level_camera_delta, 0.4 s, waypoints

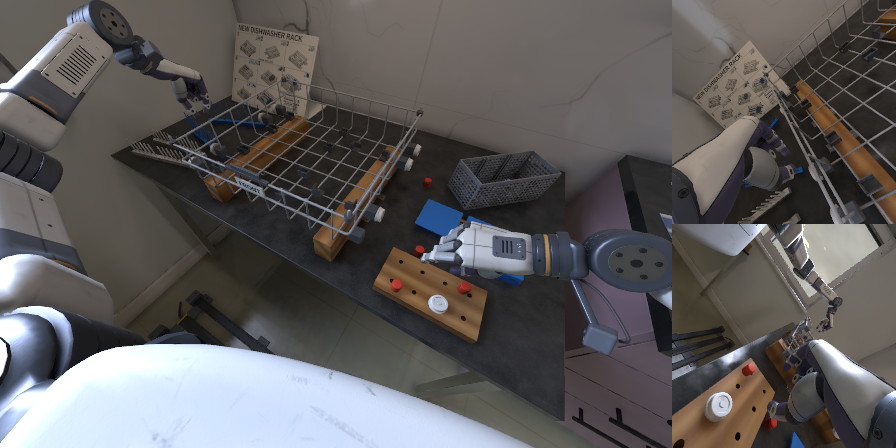R 199 392 209, -30 90 32, -92 -36 17, 33, tips 15 14 124, 15 80 125, 6 43 74, -10 40 66, -21 39 60. L -374 311 639, 0 100 0, -52 0 -86, 5, tips 15 -32 125, 15 -61 126, 6 -44 74, -10 -40 66, -22 -39 60. Base. Camera 511, 0 79 62, 100 0 0

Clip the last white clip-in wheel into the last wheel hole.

R508499475530463482501t500500500i500500500m500500500r500500500l501500499 L500500500t500500500i501501500m500500499r500500500l500500500 B500500500
